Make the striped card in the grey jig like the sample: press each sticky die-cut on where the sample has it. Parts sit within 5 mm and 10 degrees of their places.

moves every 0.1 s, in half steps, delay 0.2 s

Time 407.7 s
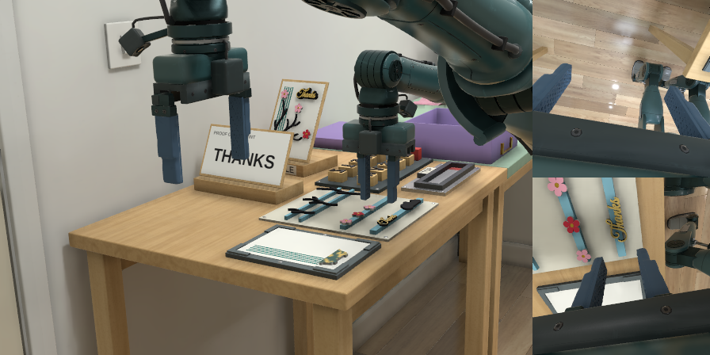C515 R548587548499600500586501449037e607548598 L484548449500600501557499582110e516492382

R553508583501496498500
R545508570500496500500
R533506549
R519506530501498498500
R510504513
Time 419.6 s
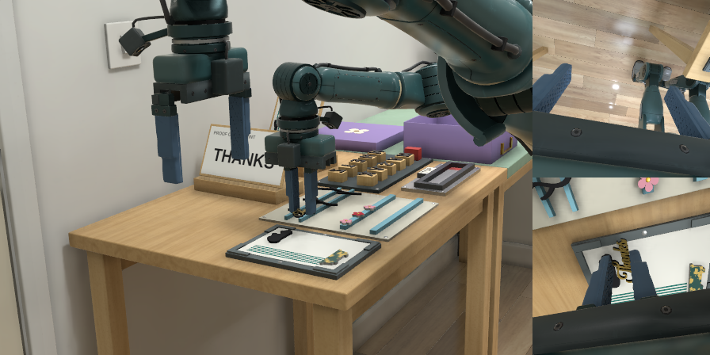C515 R509591539501600500584499446021e572547573 L484548449500600501557500582110e516492382

R484508497501500503500
hold
hold
hold
R500514500e500500500
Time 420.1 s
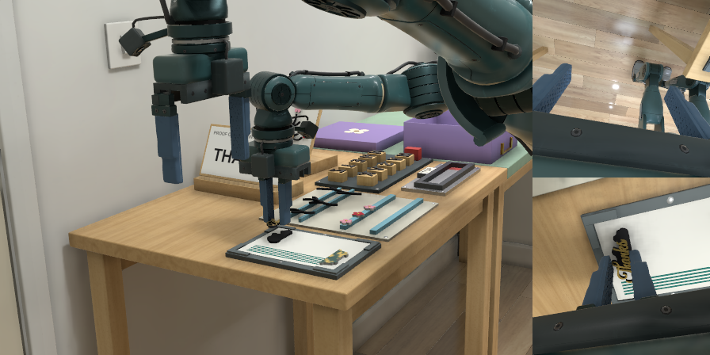C515 R502594538500600500584500446021e570547570 L484548449500600501557499582110e516492382

R503524499e504504502
R504526502
R502520501
R500512500
R501506498500500500510
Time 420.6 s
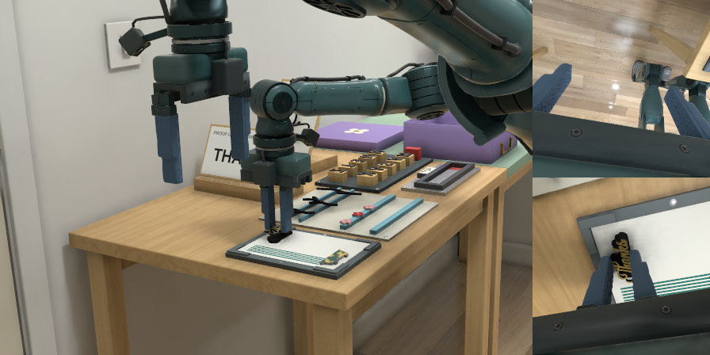C515 R502598538500600500584500446021e570548570 L484548449500600501557499582110e516492382

R500502500500500500506
hold
hold
R500500500
R500494500
R500488500
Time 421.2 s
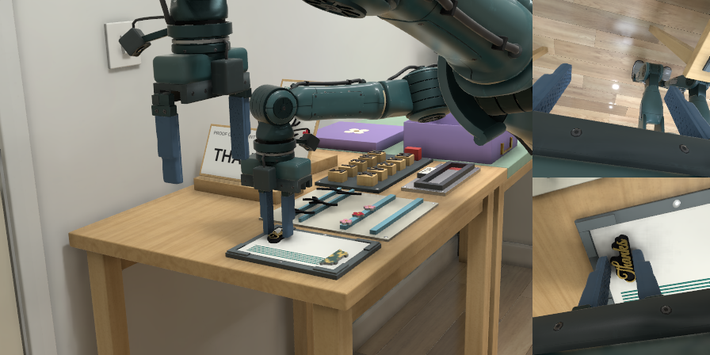C515 R502599538500600500584500446027e570548570 L484548449500600501557499582110e516492382

R500488500
hold
R500498500
R500498500500500500473
hold
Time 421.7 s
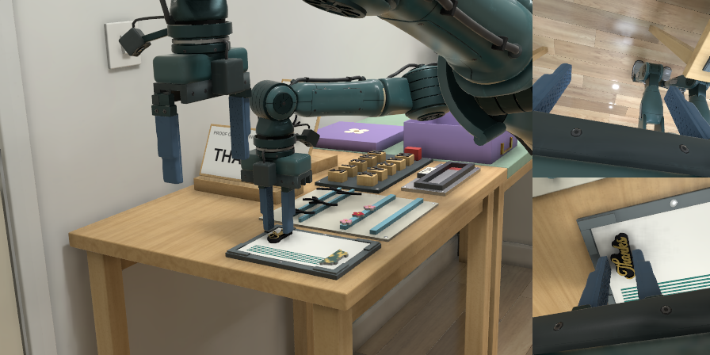C515 R502597538500600500584500446027e570547570 L484548449500600501557499582110e516492382

hold
hold
hold
hold
hold
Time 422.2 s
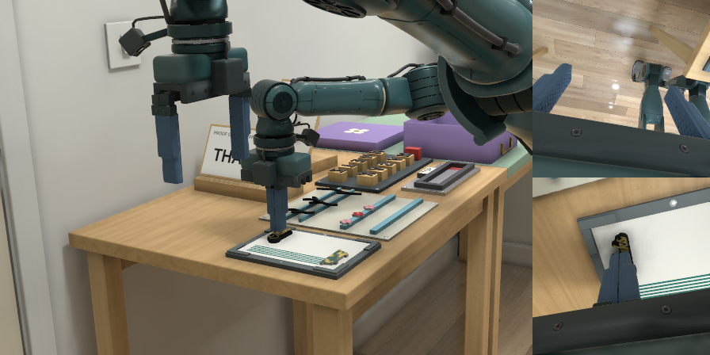C515 R502597538500600500584500446000e570547570 L484548449500600501557499582110e516492382

R500504500
R500510500
R500512500
R500508500
R500508500
hold
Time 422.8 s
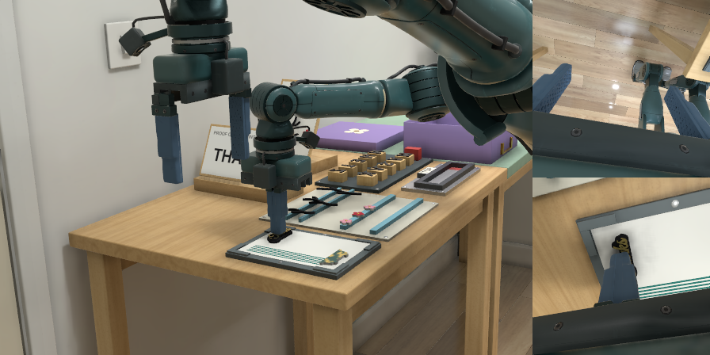C515 R502598538500600500584500446000e570548570 L484548449500600501557499582110e516492382

hold
R500496500
R502482501
R510462502500496500500
R525454509500490500531
R547458518500484500500
R566470525500480500500
R579484529498478499500e557500560
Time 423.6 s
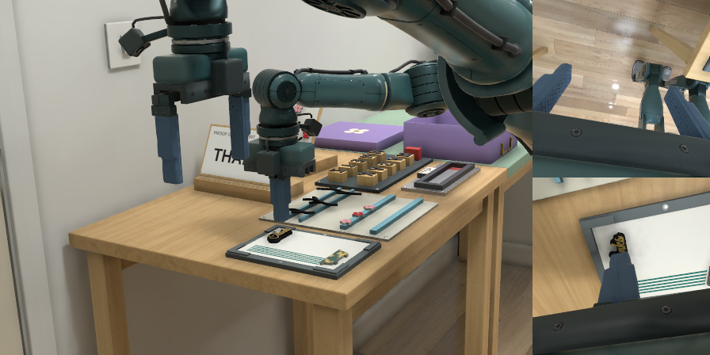C515 R506590539500600500587500450007e573546575 L484548449500600501557499582110e516492382

R585494531499478497500
R578504530501478498500
R567510525501478498500
R549512517499484497500
R530510511499490497500
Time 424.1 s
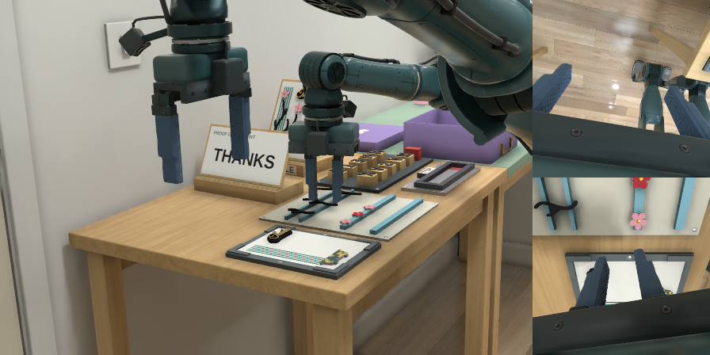C515 R526588547499600500595501469031e589547589 L484548449500600501557499582110e516492382

R514506504
R504504502500498500500
hold
hold
R499514502
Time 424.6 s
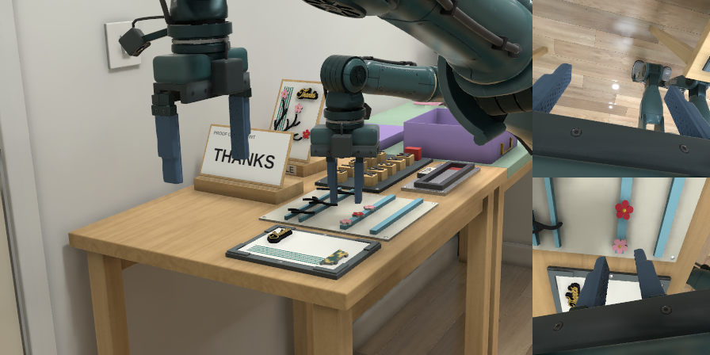C515 R532590549500600500597500476031e593548591 L484548449500600501557499582110e516492382

R498530504
R498536504
R499534502
R500528500
R500520500
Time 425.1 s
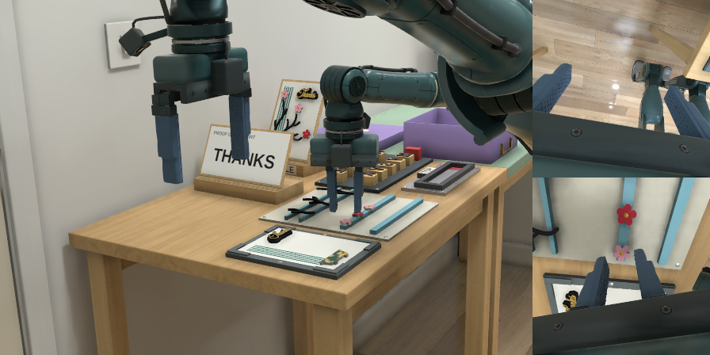C515 R532596549500600500597500475031e594551591 L484548449500600501557499582110e516492382

R500510500
R500504500
hold
R500500500500500500469
R500500500
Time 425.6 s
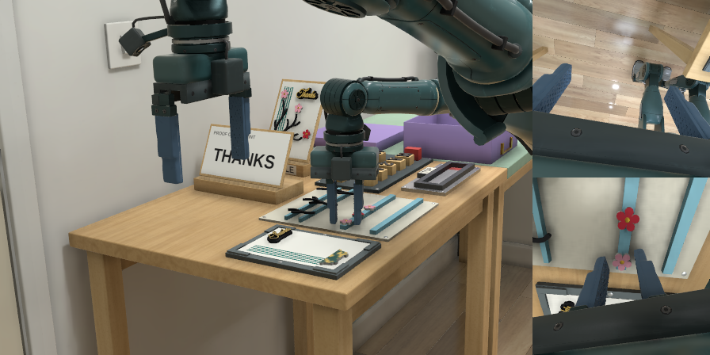C515 R532599549500600500597500476031e595552590 L484548449500600501557499582110e516492382

hold
hold
hold
hold
R497494501
R497482501
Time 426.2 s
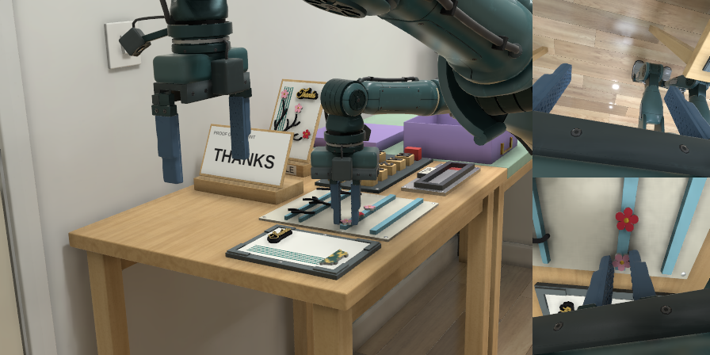C515 R532599549500600500597500476020e595552590 L484548449500600501557499582110e516492382

R493470495500502500500
R486468487500506500500
R467470476500510500500e460482482
R443476462500516500500
R429484449500518500500
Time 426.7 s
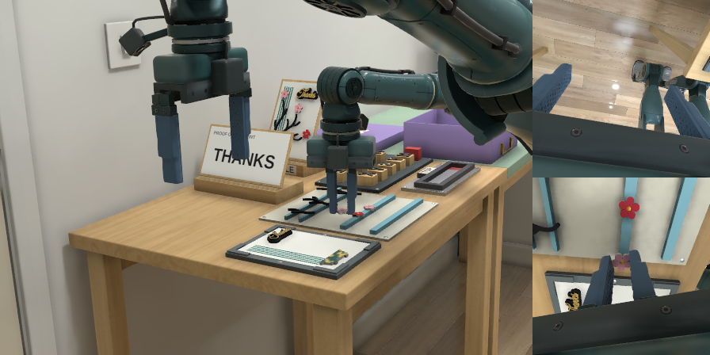C515 R528592547500600500596500472020e590549589 L484548450500600501557499582110e516492382

R420492443502518501500
R417500441501518503500
R415508440499518502500
R419514445499518502500
R430516451501518503500e449484427
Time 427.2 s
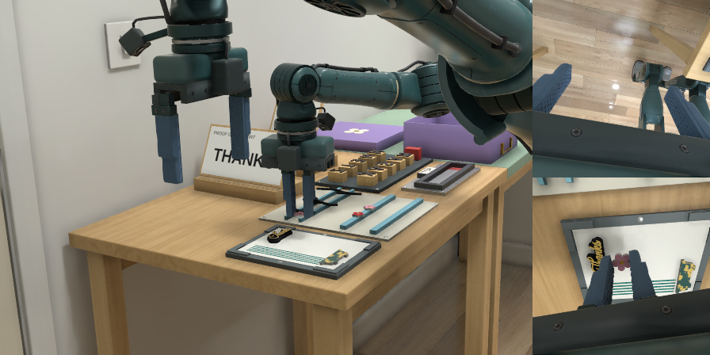C515 R507591532501600500590499456020e570547571 L484548449500600501557500582110e516492382

R446514463501516503500
R463514475501512503500
R480510487
R492506494
R498502499500500500500
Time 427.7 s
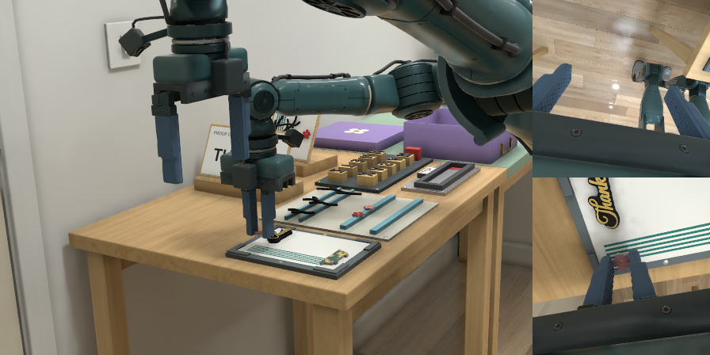C515 R494595522500600500584500445020e562544556 L484548449500600501557499582110e516492382

hold
hold
R500512500
R500524500
R500526500
R500520500
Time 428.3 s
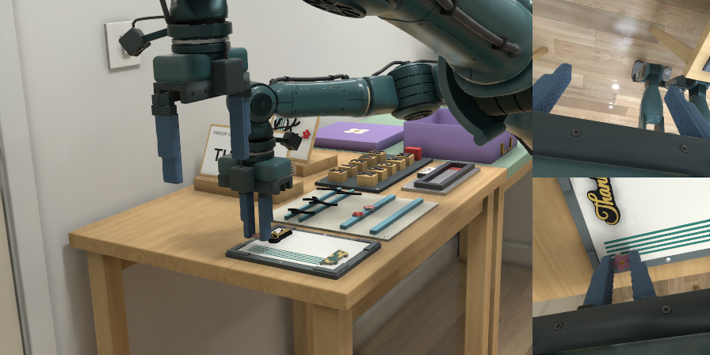C515 R494597522500600500584500445020e562545555 L484548449500600501557499582110e516492382

R500512500
R500504500500500500510
R500500500500498500506
hold
R500500500500500500500
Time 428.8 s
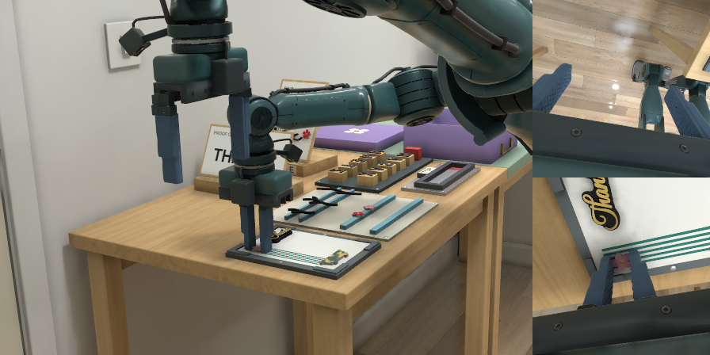C515 R494600522500600500584500445028e562547555 L484548449500600501557499582110e516492382

hold
R500494500
R500488500
R500488500
R500494500
R500498500
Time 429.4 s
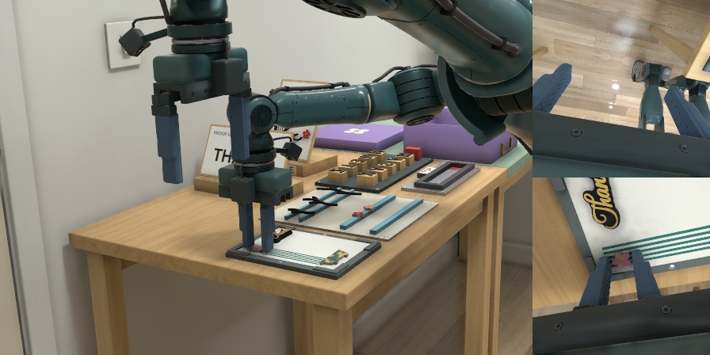C515 R494599522500600500584500445026e562546555 L484548449500600501557499582110e516492382

R500500500500500500474
hold
R500500500
hold
hold
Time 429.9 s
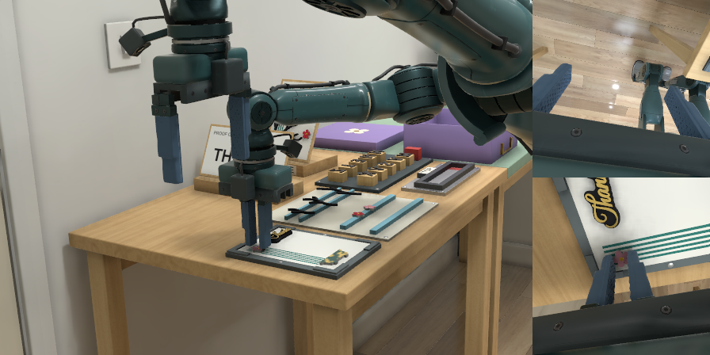C515 R494598522500600500584500445007e562546555 L484548449500600501557499582110e516492382

hold
hold
R500504500
R500508500
R500510500
R500510500
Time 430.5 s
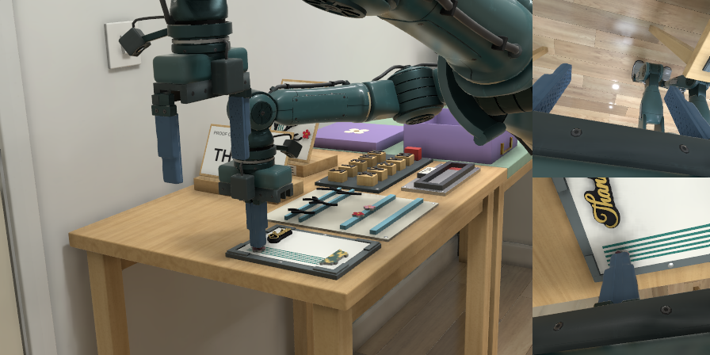C515 R494599522500600500584500445000e562546555 L484548449500600501557499582110e516492382

hold
hold
R500496500
R502484501
R507472505500492500500
R514470513500484500531
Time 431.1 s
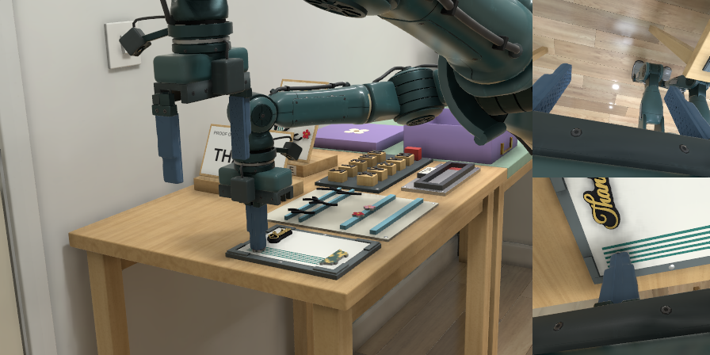C515 R494598522500600500584500446000e562546555 L484548449500600501557499582110e516492382

R526474525500476500500
R538478537500468500500e525494557
R547480543498464499500e533494565
R550482544499464497500
R552484545501464498500
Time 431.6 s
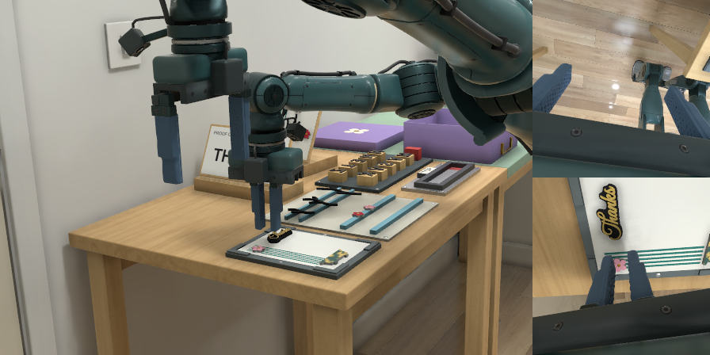C515 R501591529499600500593501464025e567544567 L484548449500600501557499582110e516492382

R551486547500464500500
R551490547498464499500
R550494546499464497500
R550496544501464498500
R550498544501464498500
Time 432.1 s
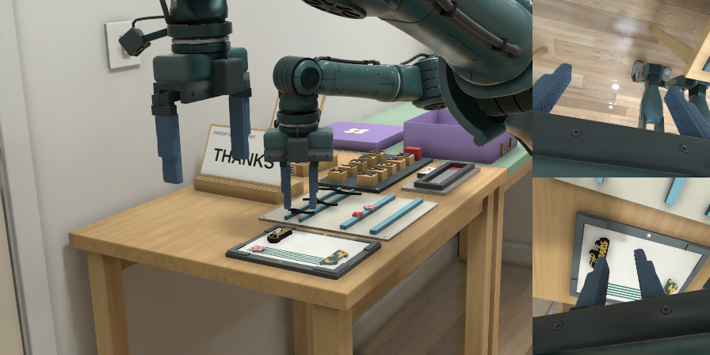C515 R515588541499600500600501497031e579544582 L484548449500600501557499582110e516492382

R550500544501466498500e551492542
R551502547501466498500e556490542
R550502546498464499500
R551504547498464499500
R551504547500464500500
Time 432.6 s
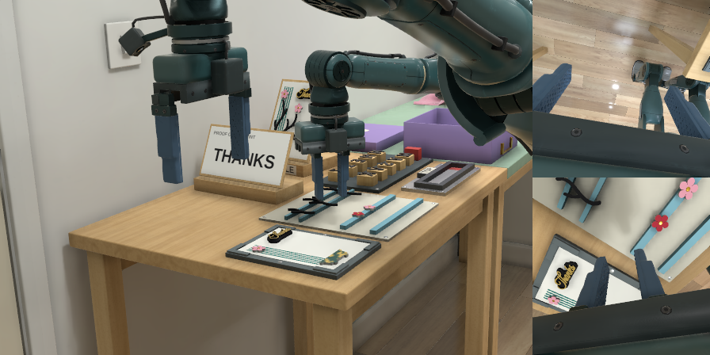C515 R528587553500600500595500530031e594543593 L484548449500600501557499582110e516492382

R550506544501464498500
R546506540501464498500
R538506537500466500500
R528504526500474500500
R518504514501484498500
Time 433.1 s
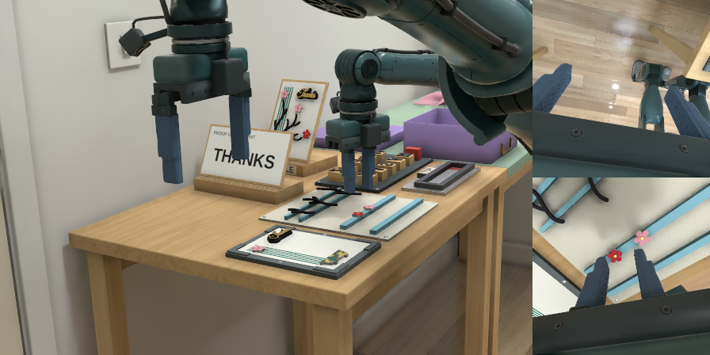C515 R541589565500600500579500561031e609542600 L484548449500600501557499582110e516492382

hold
R501502503
hold
R500500500
R500502500
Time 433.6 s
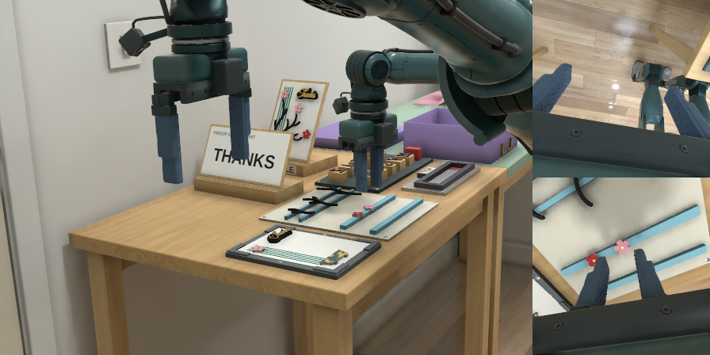C515 R544590568500600500573500568031e612541601 L484548449500600501557499582110e516492382

R500514500
R499528502
R499534502500502500500
R501534503
R502528501
R500520500
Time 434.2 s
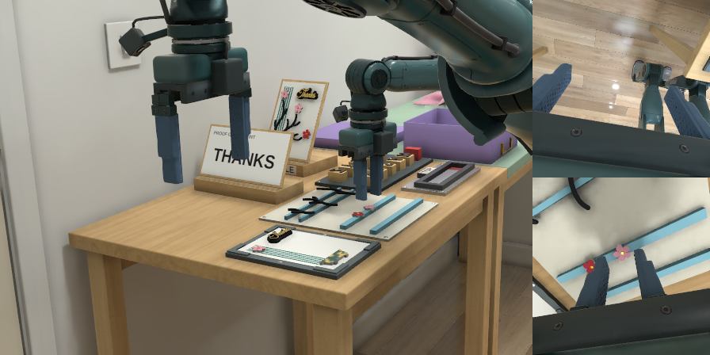C515 R544595568500600500574500568031e612544601 L484548449500600501557499582110e516492382

R500510500
R500506500
hold
hold
R500500500500500500469
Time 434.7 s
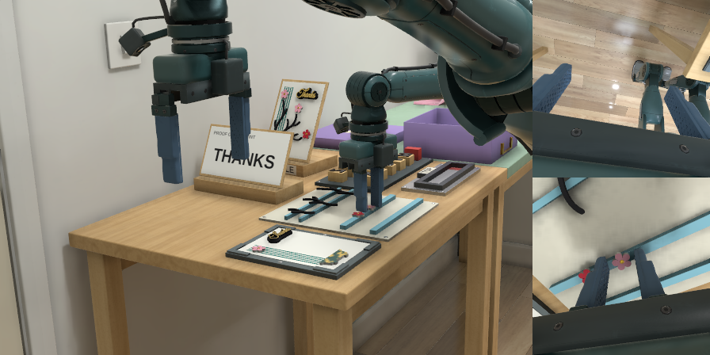C515 R544599568500600500574500568031e613545600 L484548449500600501557499582110e516492382

hold
hold
hold
hold
hold
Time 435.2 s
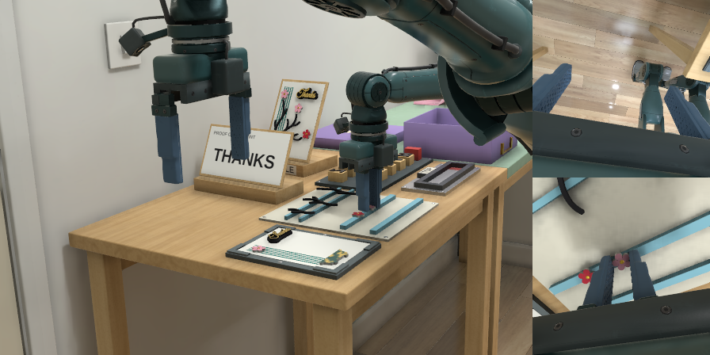C515 R545599568500600500574500568020e613545600 L484548449500600501557499582110e516492382

R500494500
R500482500
R495472496
R488470488e482484501
R471472472500502500500
R455478454500504500500
R442484437500504500500
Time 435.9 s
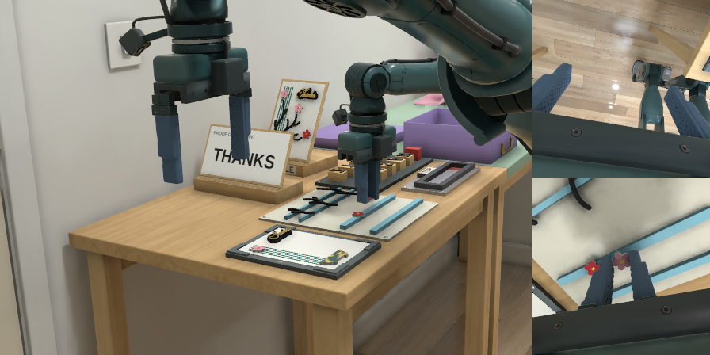C515 R543593567500600500574500567020e608543600 L484548449500600501557499582110e516492382

R436490432500504500500
R433494429500504500500
R433500429499504502500
R433506429499504502500e428500446
R434512431499504502500e430500441
